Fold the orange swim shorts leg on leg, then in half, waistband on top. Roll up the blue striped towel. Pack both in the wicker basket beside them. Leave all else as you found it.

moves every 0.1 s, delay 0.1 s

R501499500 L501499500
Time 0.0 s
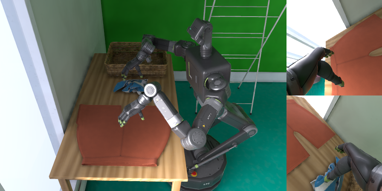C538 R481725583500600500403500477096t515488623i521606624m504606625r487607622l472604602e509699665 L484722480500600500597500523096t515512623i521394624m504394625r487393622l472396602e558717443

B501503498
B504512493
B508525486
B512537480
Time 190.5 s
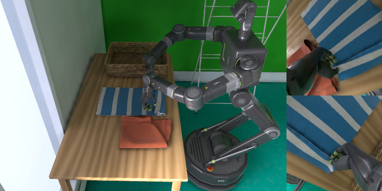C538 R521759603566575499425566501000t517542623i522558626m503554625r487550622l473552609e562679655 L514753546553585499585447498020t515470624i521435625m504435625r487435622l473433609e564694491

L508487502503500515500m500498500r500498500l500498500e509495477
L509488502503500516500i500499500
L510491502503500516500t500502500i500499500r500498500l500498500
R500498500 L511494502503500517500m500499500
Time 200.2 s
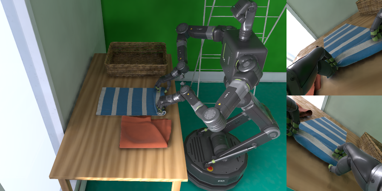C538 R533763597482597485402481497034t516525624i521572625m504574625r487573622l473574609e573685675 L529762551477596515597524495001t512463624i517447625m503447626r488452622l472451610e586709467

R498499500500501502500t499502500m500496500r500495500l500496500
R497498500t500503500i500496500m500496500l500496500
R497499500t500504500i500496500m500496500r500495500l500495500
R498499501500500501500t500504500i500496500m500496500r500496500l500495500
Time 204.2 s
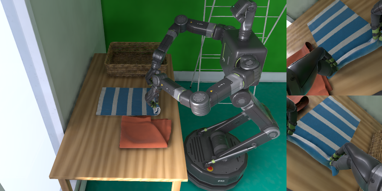C538 R518753597537592487407536495000t515537626i523552626m506551626r487547621l473549610e566666664 L518753551538592512592463491000t512464625i517448625m503450626r488453622l472451610e570693479

hold
hold
Lm500511494
hold
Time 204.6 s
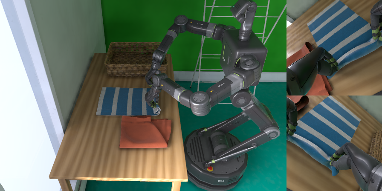C538 R518753597537592487407537495000t515537626i523552626m506551626r487547621l473549610e566666664 L518753551538592512592463491000t513464625i519448625m505449626r488453622l472451610e570693479

R500498501500500498500 L500498500500500499500
R498498501500500497500 L498498500500500497500
R495499501500499495500 L494499500500500495500t506465483
R493500501500499494500 L492499500500500494500
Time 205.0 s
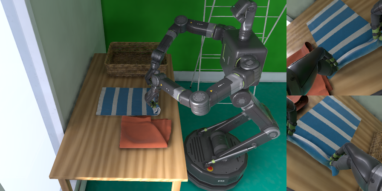C538 R517753597540591487408539495000t515537626i523552626m506551626r487547621l473549610e565667663 L517753551541591512591460491000t513464625i519448625m502450626r488453622l472451610e569693480

R491500501501500493500 L490499499500500493500
R489499501500500492500 L489499500499500492500
R487499501500499492500 L487499500499501492500
R487500501500499492500 L487499500500501492500
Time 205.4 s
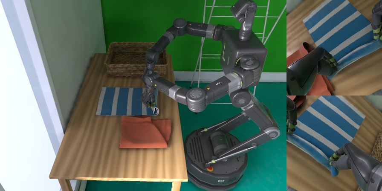C538 R513753598549586487413549495000t515537626i523552626m506551626r487547621l473549610e564670659 L513753551551586511586450492000t514464625i519448625m502450626r488453622l472451610e566692486

R486501501501499491500 L486500500500501492500
R486502500501499491500 L486502500499501492500
R486504500500498492500 L486505500499501493500
R487507500500499493500 L486508500499501493500
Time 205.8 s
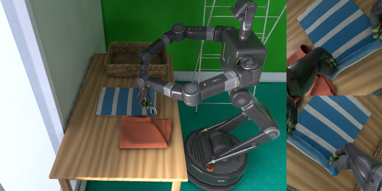C538 R508753598559580488419559494000t515537626i523552626m506550626r487547621l473549610e561676650 L508753551559580510580441491000t514464625i519448625m502450626r488453622l472451610e562692496

R488509500501499495500 L487508500499501495500
R490508500502499496500 L490507501499501496500
R495505500501500497500 L495505500499500497500
R500501500 L499502500499500499500
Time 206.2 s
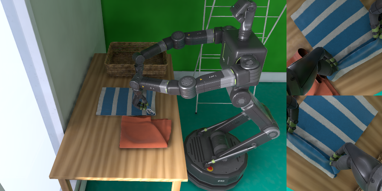C538 R503757598567574490425566493000t515537626i523552626m506550626r487547621l473549610e559683635 L502757551567574508574434490000t513464625i519448625m502450626r488453622l472451610e559692511

L501499499
hold
hold
hold
hold
